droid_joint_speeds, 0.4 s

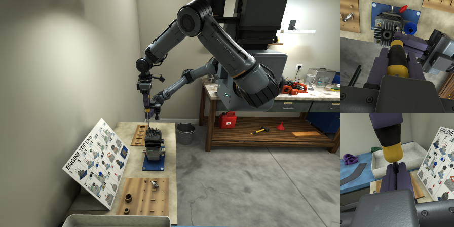R joints 48 52 -77 103 -3 31 56, 491 -33 306, 18 98 0, 98 -18 0, 6. L joints 138 -9 -138 91 -32 46 -167, 492 -31 389, 0 0 -100, -1 -100 0, 30. Torso joints 721. Base. Camera 354 832 772, 1 -89 -46, -100 -1 0

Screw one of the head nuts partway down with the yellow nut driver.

[0.00, 0.00, 0.00, 0.00, 0.00, 0.00, 0.00, 0.96, 0.00, 0.00, 0.00, 0.00, 0.00, 0.01, -0.01, 0.53, 0.000, 0.000, 0.000, 0.000]
